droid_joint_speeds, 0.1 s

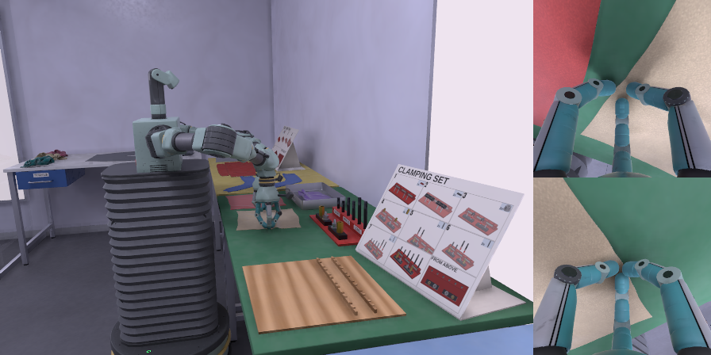R joints 103 60 -123 116 -123 88 4, 417 -363 13, -1 -12 -99, -91 -42 6, 5, tips 0 -13 144, 8 5 143, -8 4 143. L joints 82 -11 -94 77 118 -113 -91, 440 -129 14, 3 12 -99, 82 -57 -5, 15, tips 0 14 144, 15 -9 146, -13 -7 145. Torso joints 301. Base. Camera 175 -1733 486, 17 96 -20, 98 -18 -3

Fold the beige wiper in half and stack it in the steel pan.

[0.03, 0.01, 0.00, 0.00, 0.02, 0.03, -0.03, 0.88, 0.000, -0.014, 0.014, 0.027, 0.018, 0.016, -0.035, 0.017, 0.015, 0.03, 0.00, 0.00, 0.02, 0.04, -0.01, 0.02, 0.80, 0.000, 0.017, 0.005, 0.000, 0.000, 0.000, 0.000, 0.000, 0.000, 0.000, 0.000, 0.000, 0.00]
